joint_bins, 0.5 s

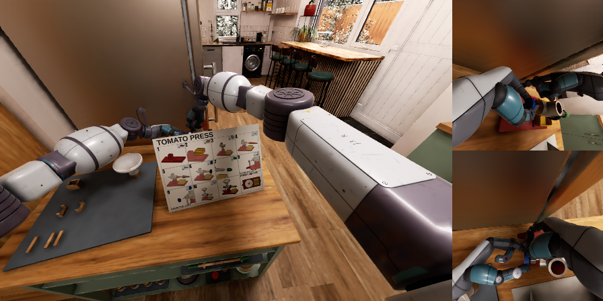R joints 113 7 -95 37 -71 77 -113, 920 75 139, -49 60 -64, 60 -30 -74, 0, tips 44 96 117, 40 136 150, 8 50 80. L joints 95 38 -77 64 130 -45 34, 908 93 125, -25 -93 -27, -88 10 47, 12, tips 22 -36 153, 23 -80 155, 9 -56 78. Torso joints 449. Base. Head -10 41. Camera 215 -14 594, 74 -13 -66, -17 -99 0

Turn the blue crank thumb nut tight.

128 128 128 128 128 128 128 0 128 128 128 128 129 128 128 128 128 119 133 140 142 116 149 92 0 130 120 122 130 136 122 128 128 128 128 128 128 128 128 128
